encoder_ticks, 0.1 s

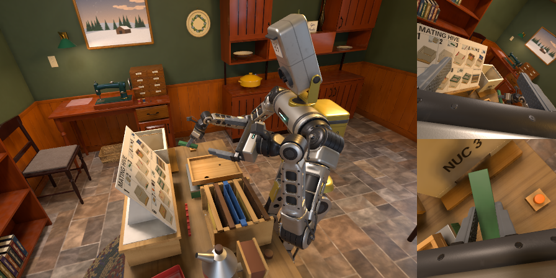R joints 22 35 -14 100 -154 80 33, 540 -330 112, 56 -7 -82, -24 -97 -8, 29. L joints 31 35 30 138 -102 85 28, 396 254 488, 83 -56 -7, -49 -78 39, 110. Torso joints 468. Base. Camera 449 838 826, -2 -86 -51, -100 6 -5
2295,2445,1894,3191,297,2959,2418,29,2399,2452,2392,3623,890,3014,2369,110,468,0,0,2048

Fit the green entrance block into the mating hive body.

2334,2438,1851,3155,256,2947,2542,0,2398,2451,2393,3623,890,3014,2368,110,468,0,0,2048
